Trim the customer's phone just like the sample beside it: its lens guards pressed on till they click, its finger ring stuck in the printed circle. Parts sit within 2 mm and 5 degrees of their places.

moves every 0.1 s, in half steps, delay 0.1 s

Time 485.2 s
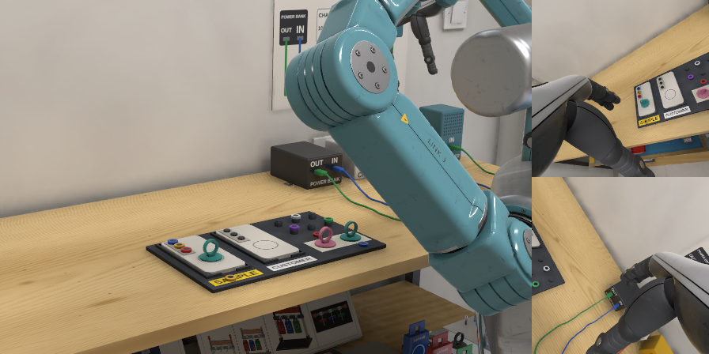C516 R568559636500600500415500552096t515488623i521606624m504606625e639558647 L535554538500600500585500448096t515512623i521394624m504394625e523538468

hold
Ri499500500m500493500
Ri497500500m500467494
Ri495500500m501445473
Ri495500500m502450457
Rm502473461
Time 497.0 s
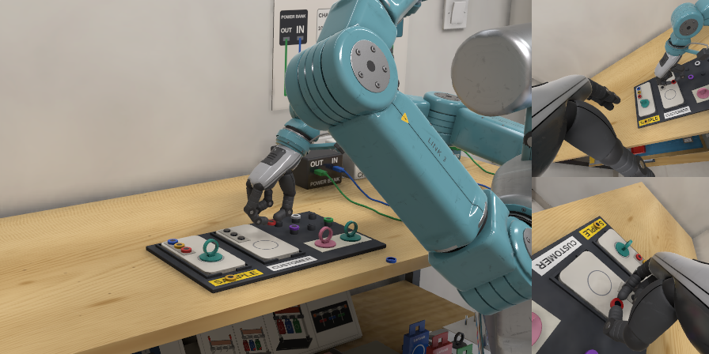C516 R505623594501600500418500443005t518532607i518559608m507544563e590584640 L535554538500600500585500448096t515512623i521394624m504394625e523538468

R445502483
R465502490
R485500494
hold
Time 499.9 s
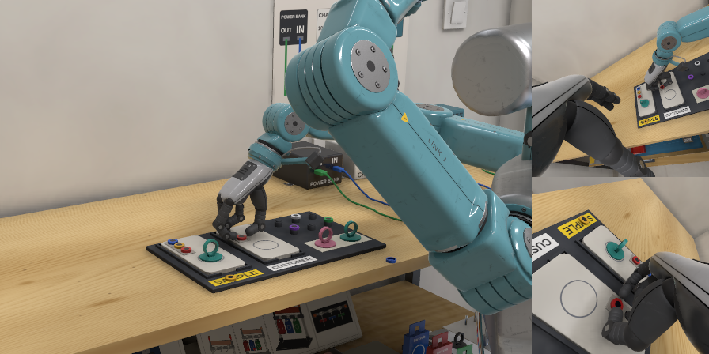C516 R494629590500600500418500443010t518529606i518564608m507544563e579588631 L535554538500600500585500448096t515512623i521394624m504394625e523538468

R533470493500494500500t500499500m500499507
R565472488500494500500m500500506
R590482483500494500500m500500505
R601494481500494500500e562488550
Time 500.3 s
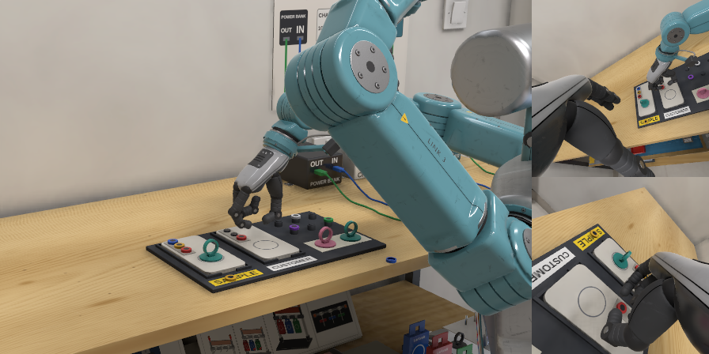C516 R504622589500600500420500440012t518528606i517567608m507543571e584584635 L535554538500600500585500448096t515512623i521394624m504394625e523538468

R604500479499494498500e564488546
R604500479499492498500e562494540
R604500479499492498500e561498536
R604500479499492498500m500500501e562494532
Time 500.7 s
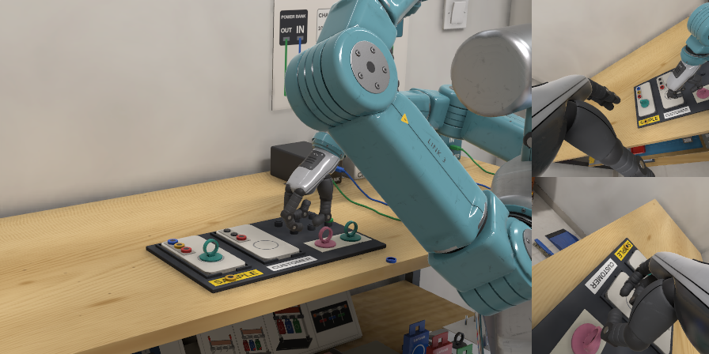C516 R525622584499600500423500436013t518528606i517567608m507544574e597582645 L535554538500600500585500448096t515512623i521394624m504394625e523539468

R604500479500494497500
R604502479500494497500
R598506481499492498500
R588514484499492498500
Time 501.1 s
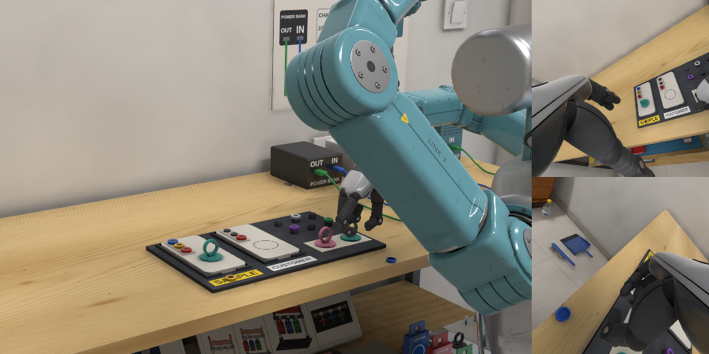C516 R550623579499600500427500432012t518528606i517567608m507543574e613581652 L535554538500600500585500448096t515512623i521394624m504394625e523538468

R558522489499494498500
R526524494
R506518498
hold
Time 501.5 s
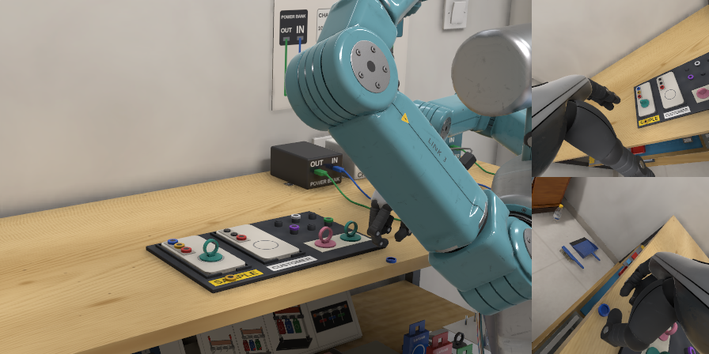C516 R558627578499600500429500430012t518528606i517567608m507543574e618583653 L535554538500600500585500448096t515512623i521394624m504394625e523538468

hold
hold
R500512500500498500500
R502524499e500504500
R502528499
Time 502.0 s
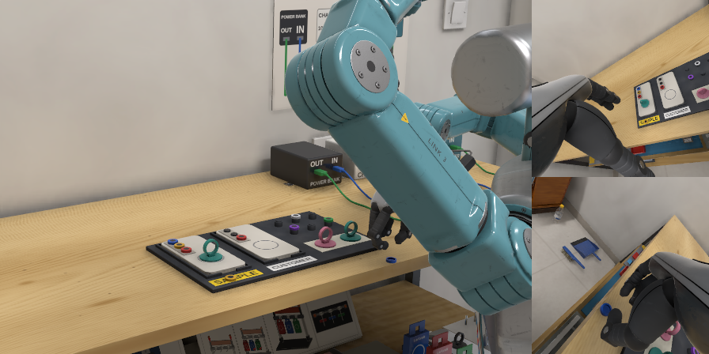C516 R558628578500600500429500429012t518528606i517567608m507543574e617584653 L535554538500600500585500448096t515512623i521394624m504394625e523538468

R500524500
R500520500
R500514500
R500506500
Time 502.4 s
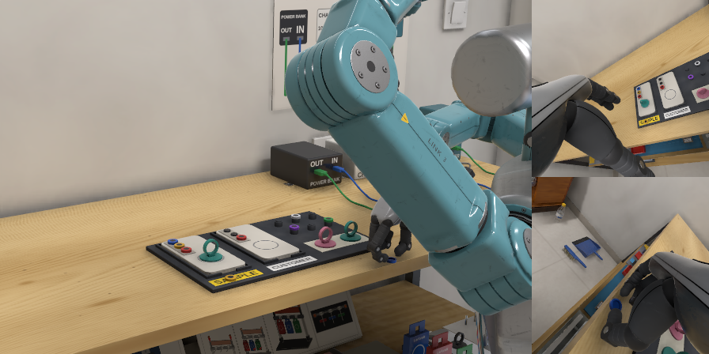C516 R558633578500600500429500429012t518528606i517567608m507543574e617586653 L535554538500600500585500448096t515512623i521394624m504394625e523538468

hold
hold
Rt500505500i501495500
hold
R500502500i501495500
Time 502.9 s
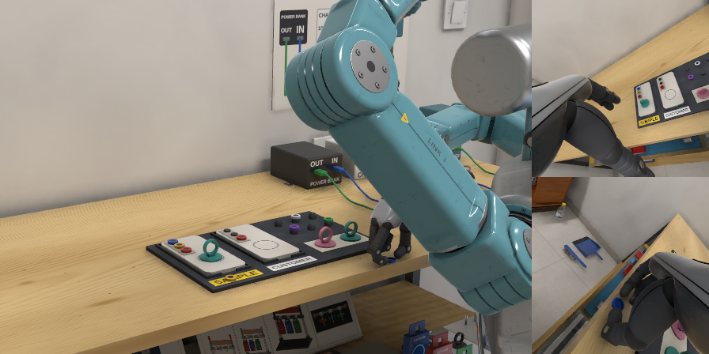C516 R558634578500600500429500429009t518530606i518564608m507543574e617587654 L535554538500600500585500448096t515512623i521394624m504394625e523538468

Ri500495500
Rt500501500i500495500
Rt500498499i500499499
Rt500500499i500498498m500500498
Rt500502498m500500497
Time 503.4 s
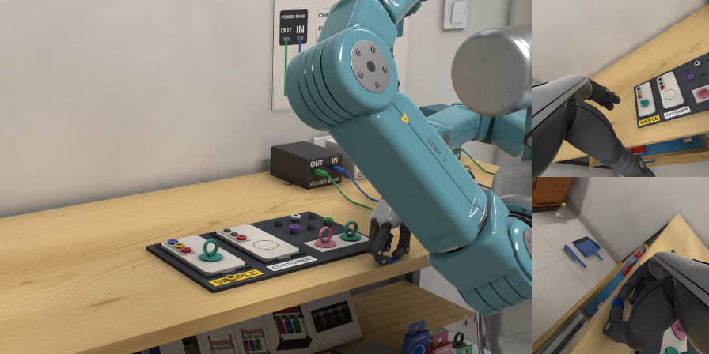C516 R558634577500600500429500429005t518531606i518560608m507543574e617587654 L535554538500600500585500448096t515512623i521394624m504394625e523538468

Rt500504499i500497499m500500497
Rm500500497
Ri501495499m500500497
Rt500503499i501495498m500500497
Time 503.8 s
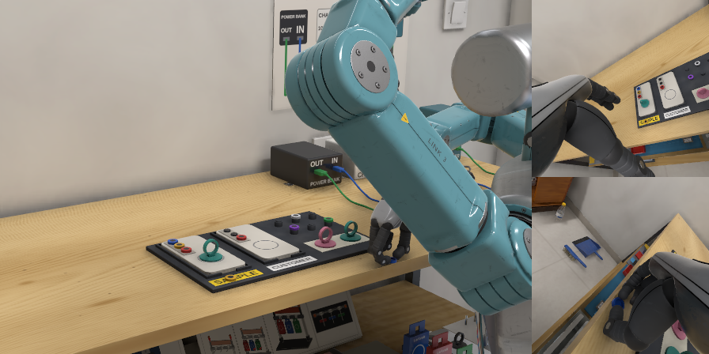C516 R558634578500600500429500429005t518532606i518560608m507544570e617587654 L535554538500600500585500448096t515512623i521394624m504394625e523538468

Rt500504498i501494497m500500497
hold
Rm500500497
R498500501
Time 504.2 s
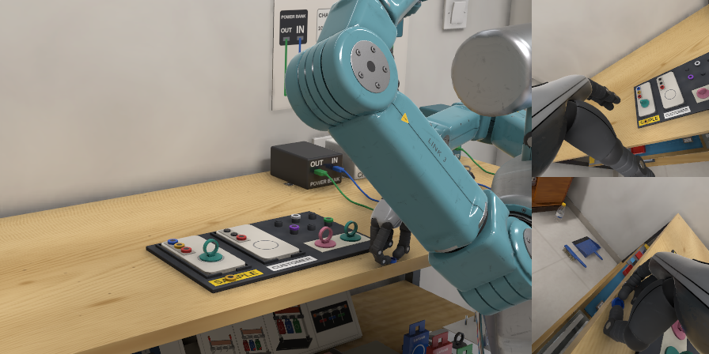C516 R558634578500600500429500429005t518532606i518560608m507544567e617587654 L535554538500600500585500448096t515512623i521394624m504394625e523538468

R498496501m500500497
R498492501
R500488503
R501484507497502497500m500501499
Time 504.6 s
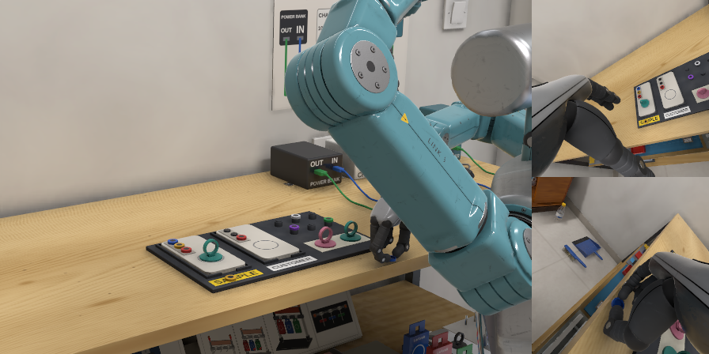C516 R558633578500600500429500429005t518532606i518560608m507544564e618586654 L535554538500600500585500448096t515512623i521394624m504394625e523538468

R500478513494504492500
R502478522486506486500
R506482529479510481500
R508488535477512478500
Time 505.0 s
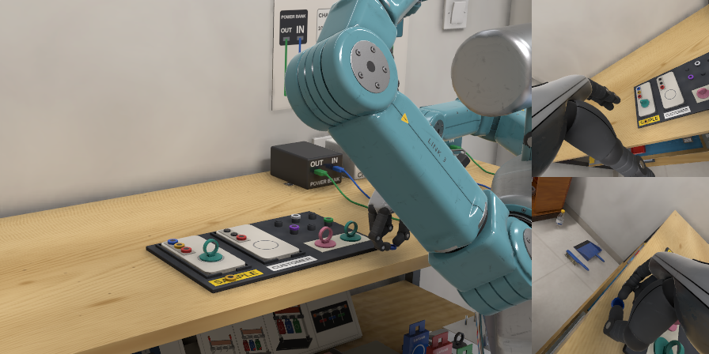C516 R558629581507599492427500432005t518532606i518560608m507545563e620586654 L535554538500600500585500448096t515512623i521394624m504394625e523538468

R509494536475512479500
R511498535475512479500
R512502537475512479500
R512502537472510479500
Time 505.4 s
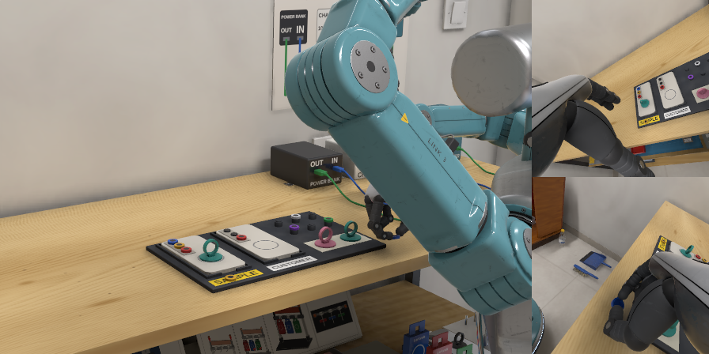C516 R561627588520594473421500439005t518532606i518560608m507545563e628590656 L535554538500600500585500448096t515512623i521394624m504394625e523538468

R512504537472510479500
R512504537473512480500
R512504537475512482500
R512504537473512483500
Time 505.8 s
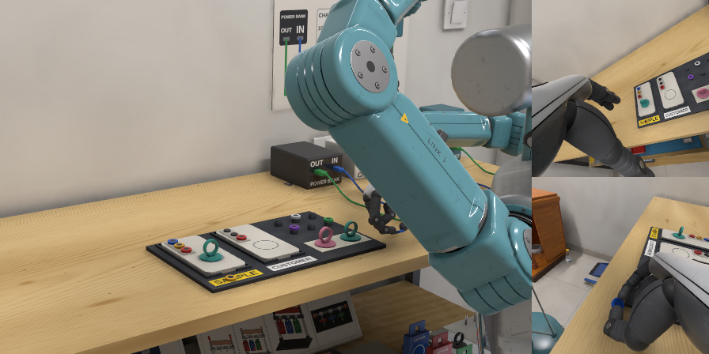C516 R564627596531581451415500447005t518532606i518560608m507545563e637595656 L535554538500600500585500448096t515512623i521394624m504394625e523538468

R512506537470512483500
R512508537470512483500e524510498
R511510532472510484500
R509510526476510486500
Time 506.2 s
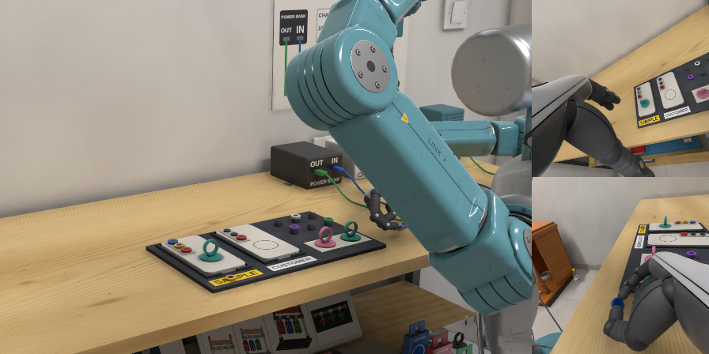C516 R567628602534567434412499453005t518532606i518560608m507545563e641598656 L535554538500600500585500448096t515512623i521394624m504394625e523538468

R504510517480508488500
R502508512485504491500
hold
hold
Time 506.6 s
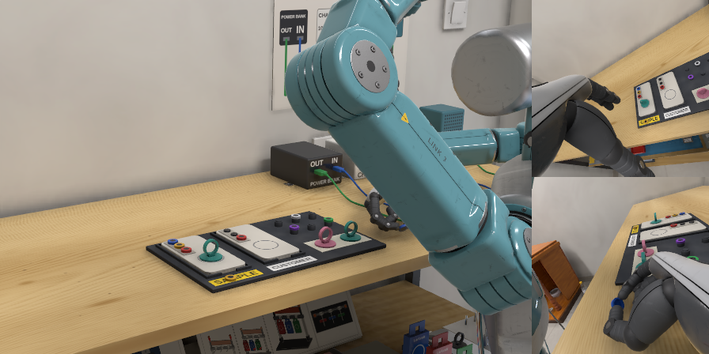C516 R568629605536554424409500458005t518532606i518560608m507545563e643600656 L535554538500600500585500448096t515512623i521394624m504394625e523538468

hold
R500506500
R500514500
R500516500500502500500
R500514500
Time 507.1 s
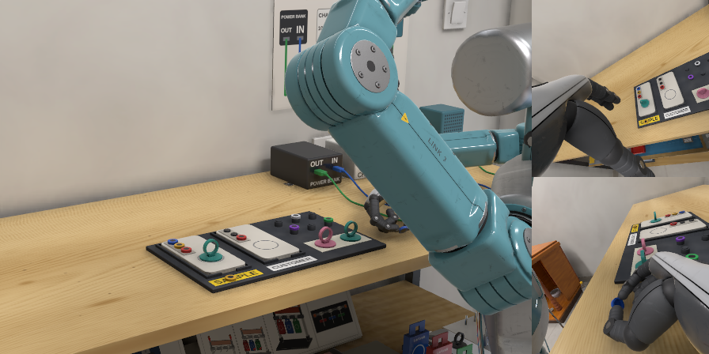C516 R568631605536554424409500458005t518532606i518560608m507545563e643601656 L535554538500600500585500448096t515512623i521394624m504394625e523538468

R498508504
R496502508
R495502509
R495504509
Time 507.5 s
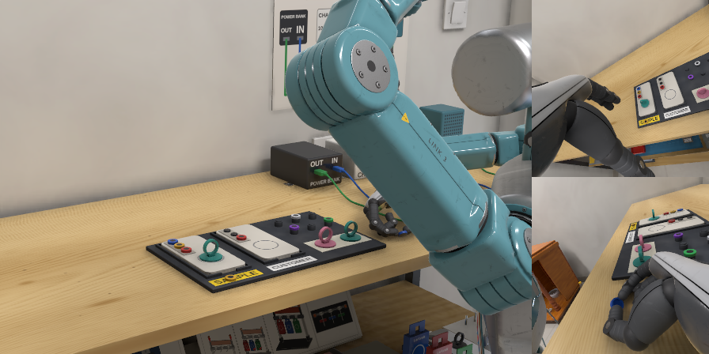C516 R567632606535554424409500458005t518532607i518560608m507545563e643601656 L535554538500600500585500448096t515512623i521394624m504394625e523538468

hold
hold
hold
R497504505488500495500t499503498i501495498
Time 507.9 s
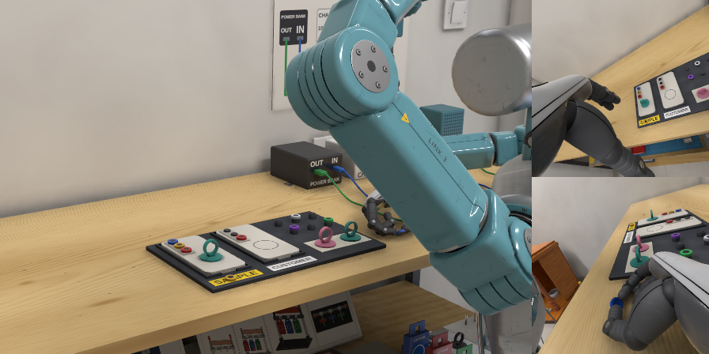C516 R567632607535554424409500458005t519532607i518560608m507545563e642601656 L535554537500600500585500448096t515512623i521394624m504394625e523538468

R495504509478500489500i501496498
R496504511482500491500t499502498
R496504511i501497499m500500501
R495506509t499501499i500497499m500500502
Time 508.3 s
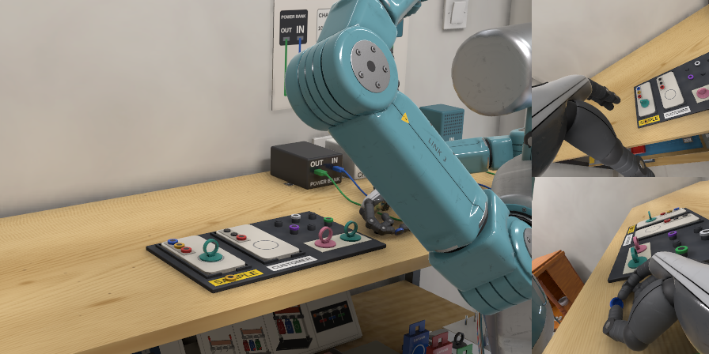C516 R566632608537545419409499458005t518532607i518560608m506545563e640603656 L535554538500600500585500448096t515512623i521394624m504394625e523538468

R496506508
Rm500500503
hold
hold
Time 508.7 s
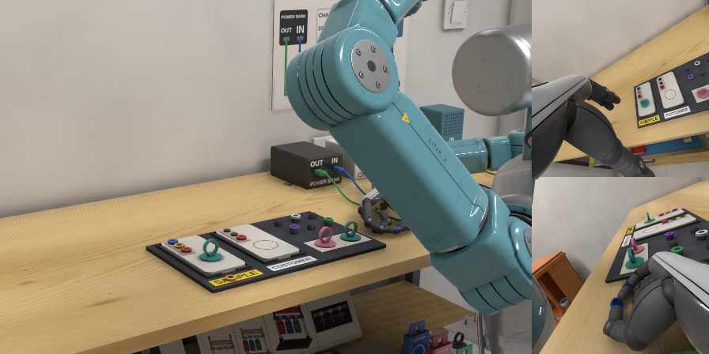C516 R566632609537545419409499458005t518532607i518560608m506544565e640604656 L535554538500600500585500448096t515512623i521394624m504394625e523538468

R495490504500508497500m500500502
R491474508502518499500
R470462514503528500500t499500499
R448462522503534500500m500500501e504480502
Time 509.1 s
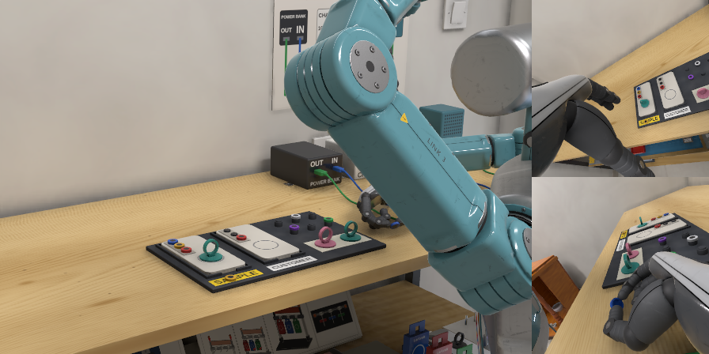C516 R564629610530545416406500466005t518532607i518560608m506544567e642603656 L535554538500600500585500448096t515512623i521394624m504394625e523538468

R428478529503536500500e487486503
R416492530503536500500t500501499i501498499e476494502
R412498531503538500500e470498501
R412500528504538502500e467498501
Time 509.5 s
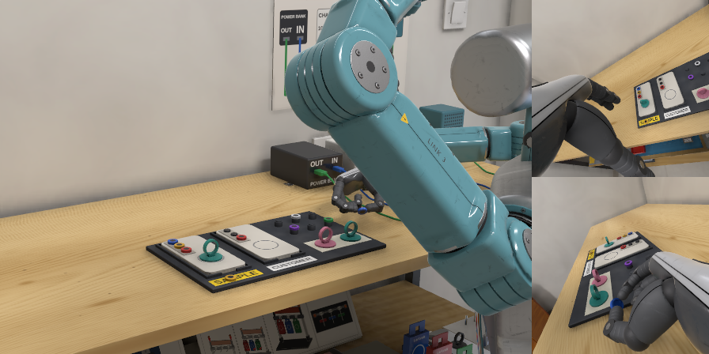C516 R545624617505547412400500495005t517532606i519559608m506544568e638600656 L535554538500600500585500448096t515512623i521394624m504394625e523538468

R415502526504538502500e472500500
R422504525503538500500e472494500
R445506515503532500500
R468510503503524500500
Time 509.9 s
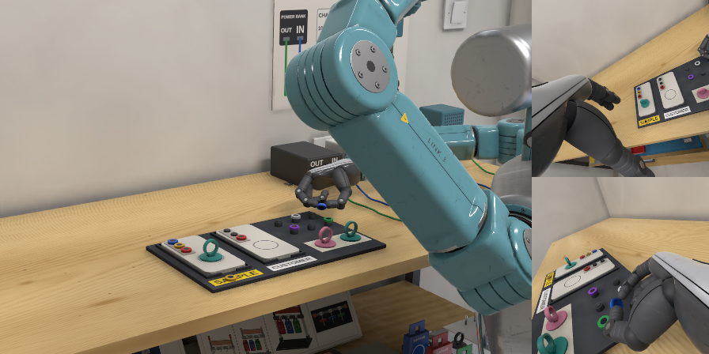C516 R529625622484549414402500518005t517532606i519559608m506544568e633599656 L535554538500600500585500448096t515512623i521394624m504394625e523538468

R487508497503514500500
R496504498
R500502500
hold
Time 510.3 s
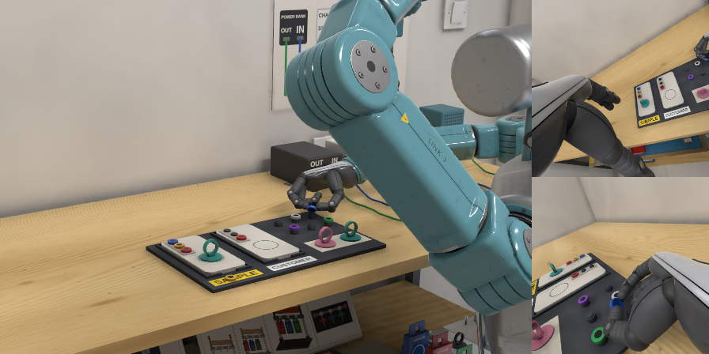C516 R526626622477550417404500526005t517532606i519559608m506544568e633598656 L535554538500600500585500448096t515512623i521394624m504394625e523538468

hold
hold
R499510498t500502499i500497498
R497518497m500500499
R499516498t500503499i500496499
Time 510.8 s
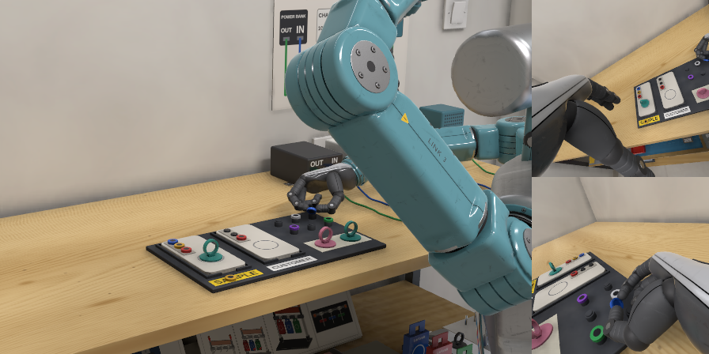C516 R526628621477550417404500526005t518532606i518560608m506544568e633599656 L535554538500600500585500448096t515512623i521394624m504394625e523538468

R500508500m500500498
R501502504i501496498
R501500507
R502496509
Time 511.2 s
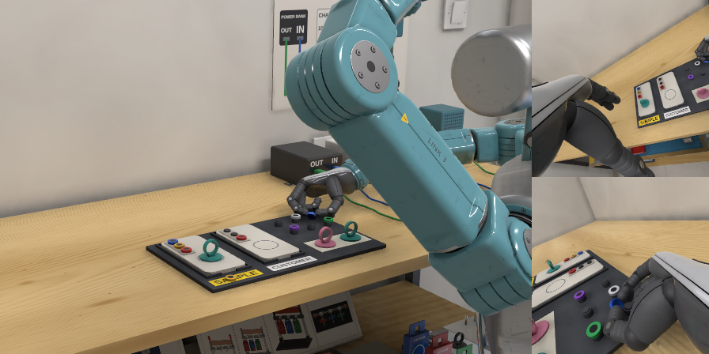C516 R526629622477550417404500526004t518532607i518559608m506544566e633600656 L535554538500600500585500448096t515512623i521394624m504394625e523538468

R504496507
R504496507
R502498506
R501498504
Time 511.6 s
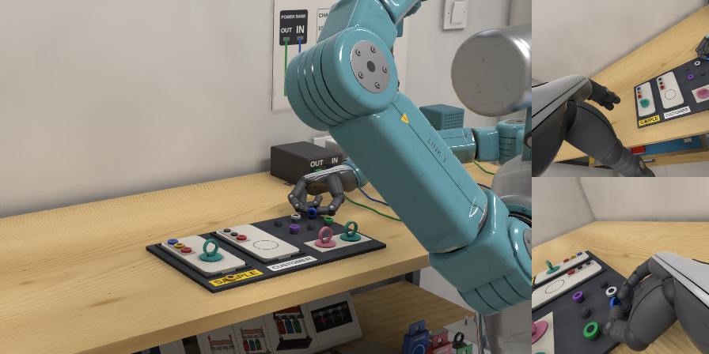C516 R527628623477550417404500526004t518532607i519559608m506544566e633600656 L535554538500600500585500448096t515512623i521394624m504394625e523538468

Rt500502499i500497499
Rm500500501
Rm500500502
hold
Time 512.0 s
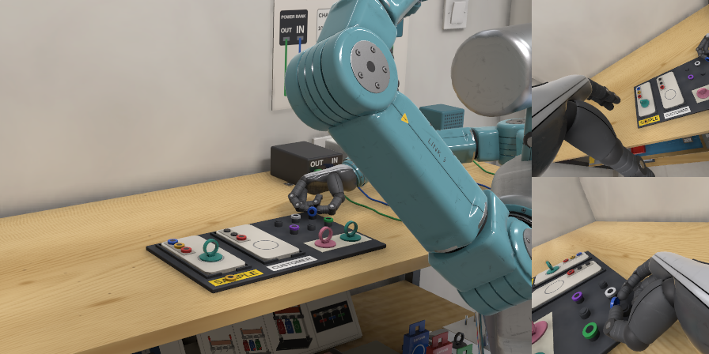C516 R527628624477550417404500526004t518532607i518559608m506544566e633600656 L535554538500600500585500448096t515512623i521394624m504394625e523538468

R500498500
R499494498
R502488499502500499500
R507486502
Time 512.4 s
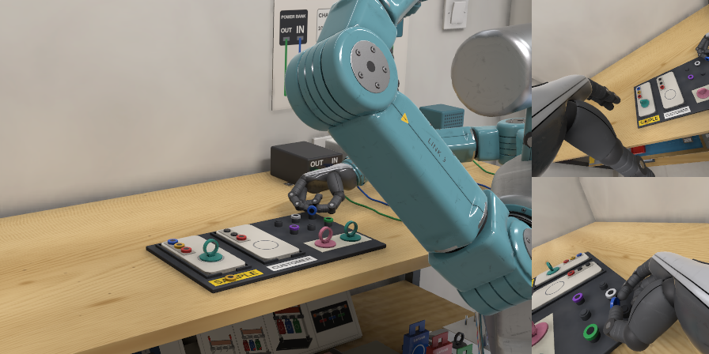C516 R527627624477551417404500526004t518532607i518559608m506544567e633599656 L535554538500600500585500448096t515512623i521394624m504394625e523538468

R523490509502500499500
R540494517
R550498523
R552504525
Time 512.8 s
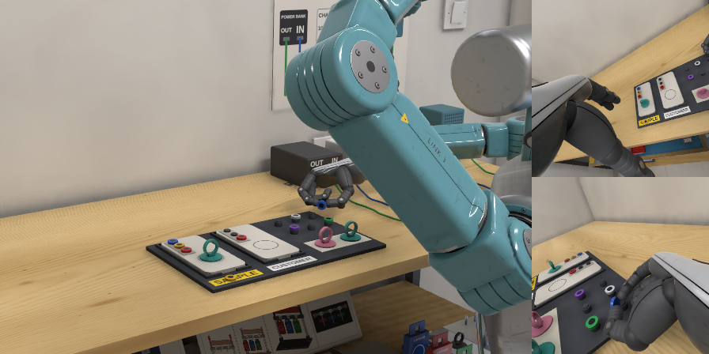C516 R534626627477552417404500527004t518532607i518559608m506544567e641598656 L535554538500600500585500448096t515512623i521394624m504394625e523538468

R546516521
R537526519
R523524512
R511520507
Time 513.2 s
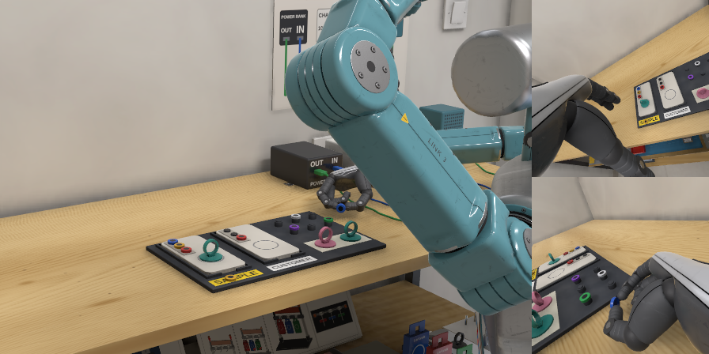C516 R542629631477552417404500527004t518532607i518559608m506544567e647599655 L535554538500600500585500448096t515512623i521394624m504394625e523538468

R504516505
R502512506
R502508506
R502504506
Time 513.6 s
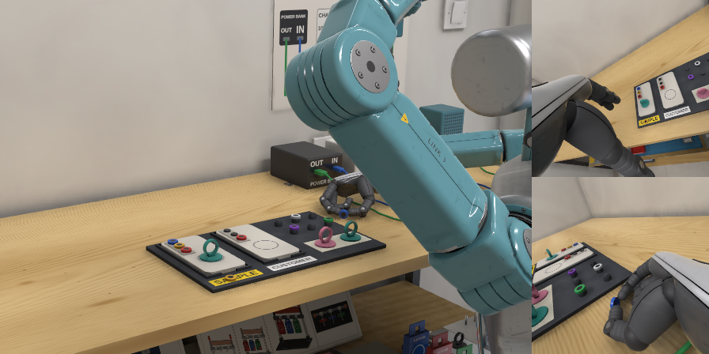C516 R543632632478551417404500526004t518532607i518559608m506544567e648600655 L535554538500600500585500448096t515512623i521394624m504394625e523538468

R502502509
R503504510
hold
hold
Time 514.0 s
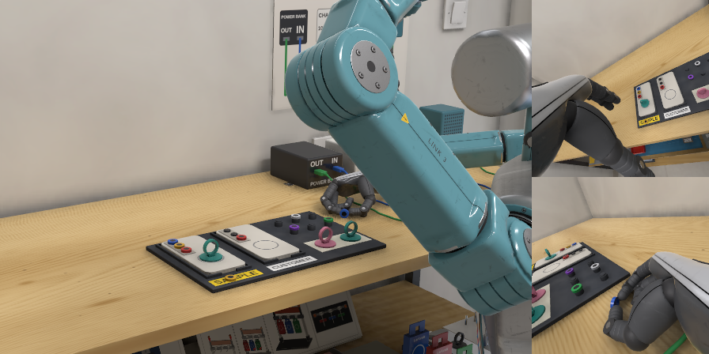C516 R543632633478552417403500526004t518532607i518559608m506544567e648600655 L535554538500600500585500448096t515512623i521394624m504394625e523538468

hold
R500500500
hold
hold
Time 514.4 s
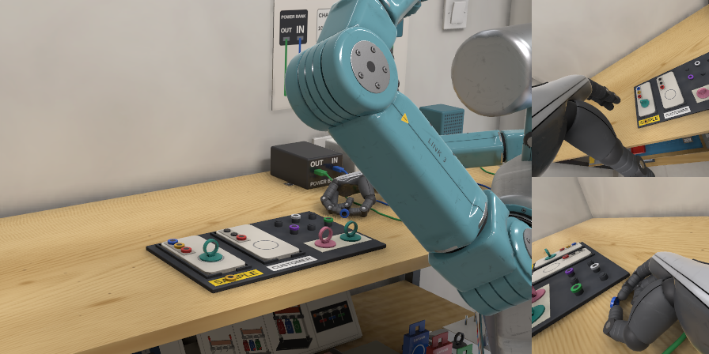C516 R543632633478552417403500526004t518532607i518559608m506544567e648600655 L535554538500600500585500448096t515512623i521394624m504394625e523538468

hold
Rt500501499i500498499
R498502501t500501500i500499500
R500502503t500499500i500501500
Rt500498500i500502500
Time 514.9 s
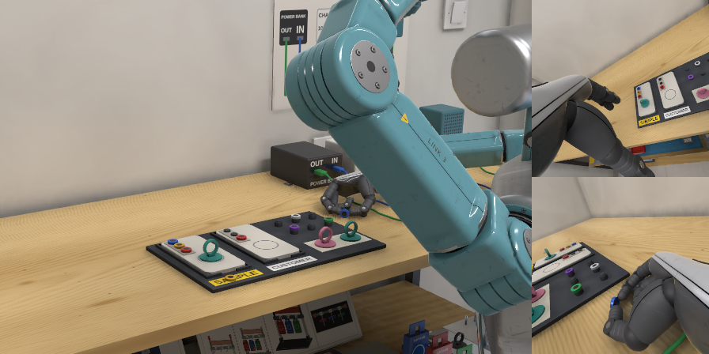C516 R543632633478552417403500526004t518532607i518559608m506544567e648601655 L535554538500600500585500448096t515512623i521394624m504394625e523538468

Rt500497500i500503500
R500502500t500497500i500503500
Rt499496500i499506499m500500502
Rt499498500m500500503
